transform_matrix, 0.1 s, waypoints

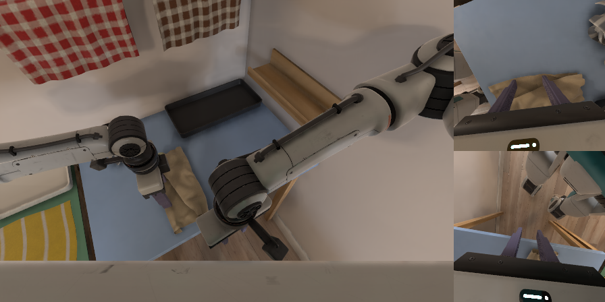R 248 -14 72, 0 0 -100, -53 85 0, 40. L 370 183 22, 0 0 -100, 93 36 0, 70. Base. Head 0 56. Camera 141 0 573, 56 0 -83, 0 -100 0
right matrix: -0.850 -0.526 0.000 0.248 -0.526 0.850 -0.003 -0.014 0.001 -0.003 -1.000 0.072; gripper: 0.040
left matrix: -0.358 0.934 -0.005 0.370 0.934 0.358 0.001 0.183 0.003 -0.004 -1.000 0.022; gripper: 0.070
base: 0.000 0.000 0.000
head: 0.000 0.976

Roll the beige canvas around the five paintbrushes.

right matrix: -0.850 -0.527 0.006 0.249 -0.527 0.850 -0.005 -0.013 -0.002 -0.007 -1.000 0.072
left matrix: -0.359 0.933 -0.009 0.375 0.934 0.359 0.000 0.184 0.003 -0.008 -1.000 0.039
head: -0.003 0.973
